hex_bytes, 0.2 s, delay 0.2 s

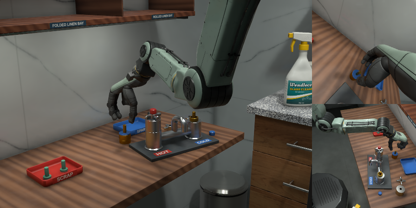R -117 420 1253, 0 100 0, -77 0 64, 50, tips 20 22 148, 31 91 150, 8 90 149, -13 49 79. Camera 517, 0 29 96, 100 1 0

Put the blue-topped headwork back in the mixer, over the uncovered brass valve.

7FC80D85B8008008008C6800800800800800800800800800800800800
